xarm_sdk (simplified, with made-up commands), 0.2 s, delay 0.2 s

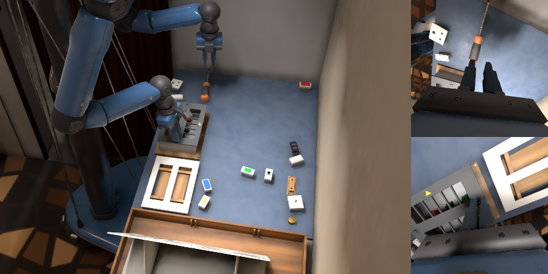R 233 -167 906, 19 -10 -98, -50 -87 0, 8. L 374 137 981, -1 0 -100, 100 -8 -1, 19. Base. Camera 237 -1322 2214, 6 66 -75, 100 -8 0
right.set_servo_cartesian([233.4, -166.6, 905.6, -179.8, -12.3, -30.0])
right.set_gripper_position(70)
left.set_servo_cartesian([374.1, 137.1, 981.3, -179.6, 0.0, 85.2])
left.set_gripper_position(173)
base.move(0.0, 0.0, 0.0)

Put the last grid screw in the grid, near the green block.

right.set_servo_cartesian([233.4, -166.9, 899.6, -179.8, -12.4, -30.0])
right.set_gripper_position(0)
left.set_servo_cartesian([373.8, 137.0, 981.3, -179.6, 0.0, 85.2])
base.move(-0.1, 0.1, 0.0)
